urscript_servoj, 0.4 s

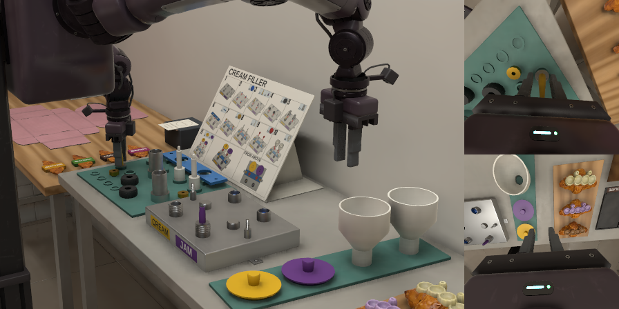R joints 121 60 -133 100 -72 12 126, 475 -359 1145, 0 0 -100, 1 -100 0, 28. L joints 72 69 -125 71 -39 8 62, 375 532 886, 0 0 -100, 61 79 0, 34. Torso joints 935. Base. Camera -366 -1400 1613, 47 82 -33, 87 -50 -1
servoj([2.1174, 1.0418, -2.3240, 1.7404, -1.2546, 0.2130, 2.1930]) # right
rq_move(191) # right
servoj([1.2624, 1.1957, -2.1779, 1.2466, -0.6791, 0.1433, 1.0747]) # left
rq_move(176) # left
set_torso([0.935])
set_base([0.000, 0.000, 0.0000])

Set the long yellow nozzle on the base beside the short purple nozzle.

servoj([1.2620, 1.1956, -2.1779, 1.2445, -0.6798, 0.1456, 1.0735]) # left
rq_move(255) # left
set_base([0.000, 0.000, -0.0002])
